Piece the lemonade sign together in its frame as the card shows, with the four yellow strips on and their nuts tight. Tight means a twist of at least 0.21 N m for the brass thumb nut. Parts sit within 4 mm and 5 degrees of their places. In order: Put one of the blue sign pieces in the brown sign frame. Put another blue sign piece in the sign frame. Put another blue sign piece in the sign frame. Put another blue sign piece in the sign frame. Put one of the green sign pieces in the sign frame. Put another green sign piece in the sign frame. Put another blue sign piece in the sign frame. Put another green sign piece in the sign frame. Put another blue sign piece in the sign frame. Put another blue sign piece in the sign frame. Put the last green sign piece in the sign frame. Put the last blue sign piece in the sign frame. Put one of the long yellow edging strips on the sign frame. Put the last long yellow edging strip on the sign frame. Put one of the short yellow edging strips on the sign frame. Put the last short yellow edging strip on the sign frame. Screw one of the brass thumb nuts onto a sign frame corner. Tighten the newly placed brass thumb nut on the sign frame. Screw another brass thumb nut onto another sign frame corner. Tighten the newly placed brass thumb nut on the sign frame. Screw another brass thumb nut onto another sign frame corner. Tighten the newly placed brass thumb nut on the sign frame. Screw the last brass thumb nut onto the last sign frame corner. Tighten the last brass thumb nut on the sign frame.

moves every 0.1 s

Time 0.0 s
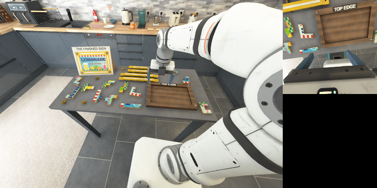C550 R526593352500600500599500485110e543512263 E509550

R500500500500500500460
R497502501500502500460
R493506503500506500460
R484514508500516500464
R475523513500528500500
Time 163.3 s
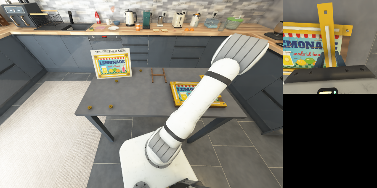C550 R633629379500600500599500512035e573534318 E482550

R530504473500510500500
R517509485499505499500
R507512493
R501508498500500500500
R500503500
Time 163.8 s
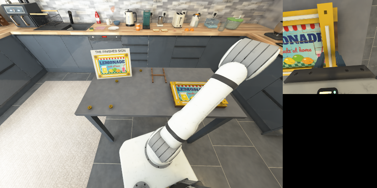C550 R644633368500600500600500499035e578536316 E482550

hold
hold
R504500500499501500500
R507500500498501500500
R508500500498500500500
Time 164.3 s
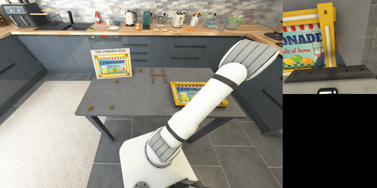C550 R646633368500600499600500498035e579537317 E482550

R507500500498500500500
R505501499
R502503500
R500503500
R500503500
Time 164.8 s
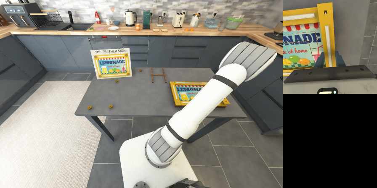C550 R648634368500600497600500498035e581539317 E482550

R500503500
R500503500
R500502500
R500502500
R500502500
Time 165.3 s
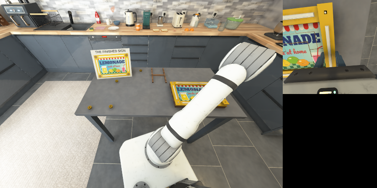C550 R648636368500600497600500498035e581539318 E482550

R500503500
R501503500501500500500
R501502500502500500500
R501502500
R501503500502501499500
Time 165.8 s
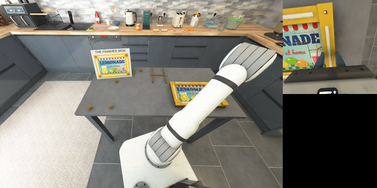C550 R648637368500600499600500499035e582539318 E482550

R501505500
R501505499
hold
R501501500
hold
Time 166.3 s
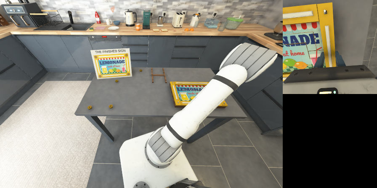C550 R648639368500600500600500499035e582539317 E482550

hold
R501500500500501500515
R501500500500500500511
hold
R500500500500501500500
hold
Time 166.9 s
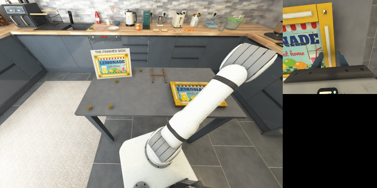C550 R649639368500600500600500498046e582540317 E482550

hold
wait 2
R500493500
R499485500500500500497
R494477503500499500500
R486475508500498500500
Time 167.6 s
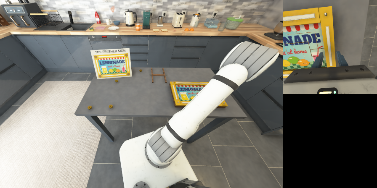C550 R647633369500600500600500498043e580538316 E482550

R471483517500494500500
R458492524499491500500
R450498528499488500500
R447500530500486500500
R446500531501485500500
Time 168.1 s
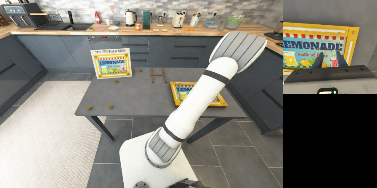C550 R625629381501600500599499516043e568531319 E482550

R445500531500484501500
R445499530500483501500
R446500530500482501500
R446500531500481500500
R446500531500481500500
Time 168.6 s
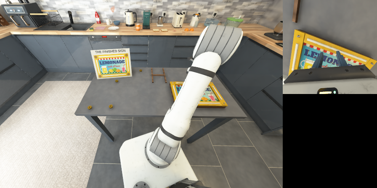C550 R596629398501600500588500547043e555529325 E482550

R446499531501480501500
R446499531501480501500
R446500531500480500500
R446501531500480500500
R446500531500480501500
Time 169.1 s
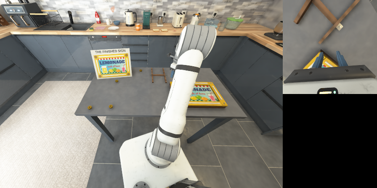C550 R569629413501600500567500574043e543531333 E482550

R446499530500481501500
R446500531500481501500
R446500531500481500500
R446500531501482500500
R446500530501483501500
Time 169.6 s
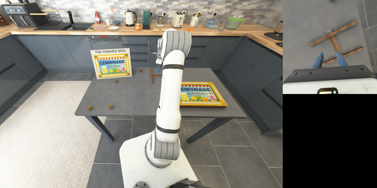C550 R539629429501600499537500593043e531538343 E482550

R446500531500484501500
R445501531500485500500
R445501531501486500500
R448501529501487501500
R459508523500491501500
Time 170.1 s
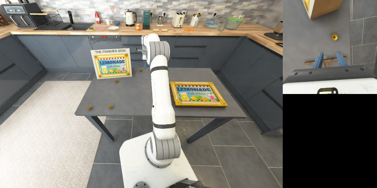C550 R507629447500600500507500600043e518553356 E482550

R470517517500495500500
R483519510
R494516504501499501500
R500509500
hold
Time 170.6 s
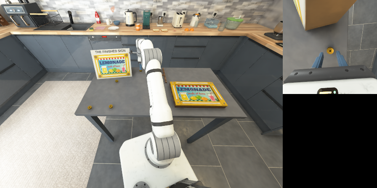C550 R499637452500600500501500600043e514561361 E482550

hold
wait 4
R501499500
hold
hold
hold
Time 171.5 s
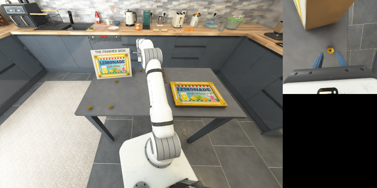C550 R499637452500600500501500600043e514561361 E482550

R499504500
R498509501
R498515501
R499517501
R500515500
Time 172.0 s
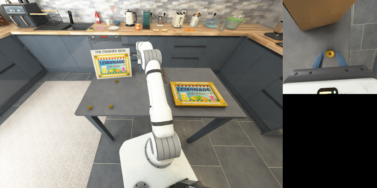C550 R498642452500600500501500600043e513563362 E482550

R500510500
R500505500
hold
hold
R500499499500500500460
R500499499500500500460
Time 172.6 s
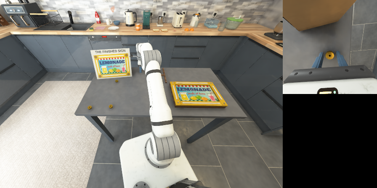C550 R498645452500600500501500600043e513564363 E482550

R500500500500500500460
hold
hold
hold
hold
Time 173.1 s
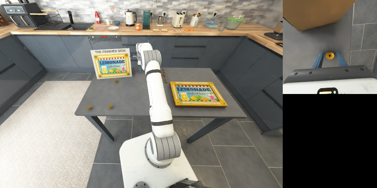C550 R498645452500600500501500600041e513564363 E482550

R500499500500500500460
hold
hold
hold
hold
R500493499
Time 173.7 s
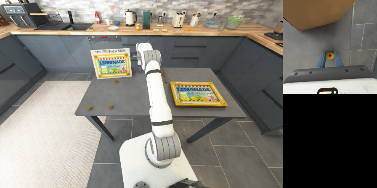C550 R498645452500600500501500600026e513564363 E482550

R501484499
R503469497
R507459494
R518456486500497500500
R529462476499492500500
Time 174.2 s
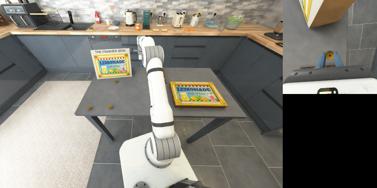C550 R502629449500600501500499600026e516555358 E482550

R539475468499487500500
R545488463500482500500
R548496460500479499500
R548498460500477499500
R547499460499475500500
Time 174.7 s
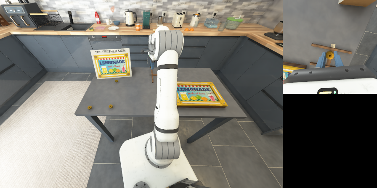C550 R526622430500600501466499594026e527536341 E482550

R548500460499474500500
R548500460500475499500
R547499461500476499500
R547499461499477500500
R546500462499479500500
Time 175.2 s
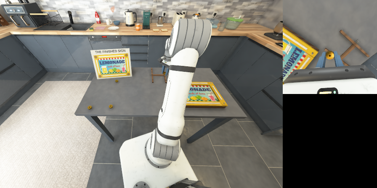C550 R549622411500600501431500572026e536525325 E482550

R540501467500484500500
R531502474500488499500
R519507485
R509510493499498500500
R503508498
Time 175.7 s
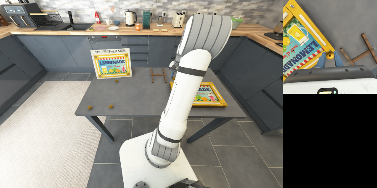C550 R566625397500600500416500555026e541523319 E482550

hold
hold
hold
R501504503
R502508505
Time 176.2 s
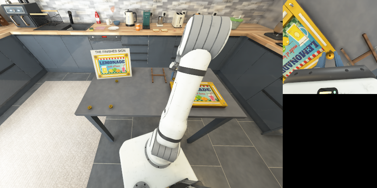C550 R566626398500600500416500555026e541523320 E482550

R503511505
R502511503
R501509502
R500508501
R500506500
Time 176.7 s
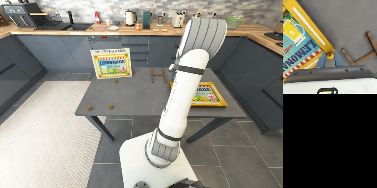C550 R567632399500600500417500555026e543525323 E482550

R500504499
R500503499
R500503500
R500503500
R500503500
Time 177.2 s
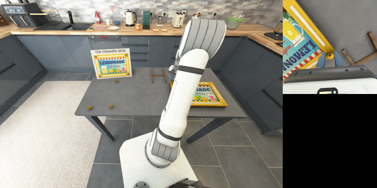C550 R567634399500600500417500555026e543526324 E482550

R500503500
R500503500
hold
hold
hold
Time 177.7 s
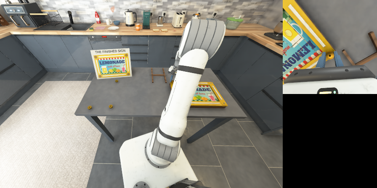C550 R567635399500600500416500555026e543526325 E482550

R500499500500524500500
R500499500500549500500
R500499500500559500500
R500499500500559500500
R500499500500559500500
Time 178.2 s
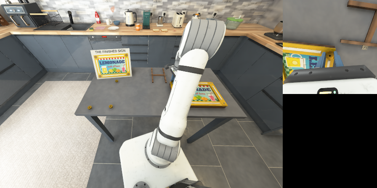C550 R567635399499600500492500600026e543526325 E482550

R500499499500560500500
R500499499500560500500
R500499499500559500500
R500499499500559500500
R500499499500559500500
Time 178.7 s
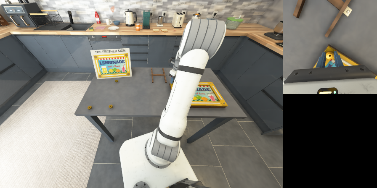C550 R567635399500600501585500552026e543526324 E482550

R500499499500559500500
R500499499500560500500
R500499499500560500500
R500499499499559500500
R500499499499559500500
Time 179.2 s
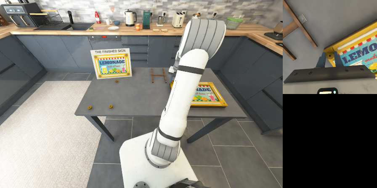C550 R567635399500600501590500456026e543526324 E482550

R499499499500560500500
R499499499500560500500
R499499499500559500500
R499499499500559500500
R499499499500559500500
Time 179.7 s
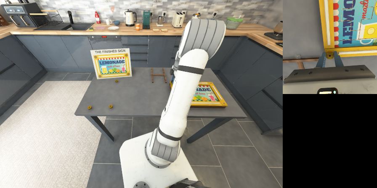C550 R567635399501600500490500400026e543526324 E482550

R499499500500559500500
R499499500500560500500
R499499500500560500500
R499499500500559500500
R500499500500559500500
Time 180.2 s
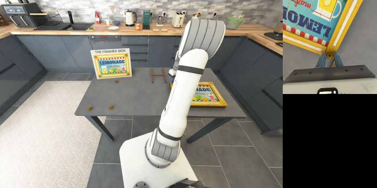C550 R567635399500600500407500464026e543526325 E482550

R500499500500555500500
R500499500500535500500
R500499500500513500500
hold
hold
R500499500500500500514
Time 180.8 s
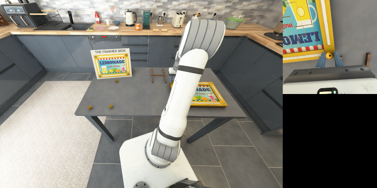C550 R567635399500600500400500506026e543526325 E482550

R500499500500500500508
hold
hold
hold
hold
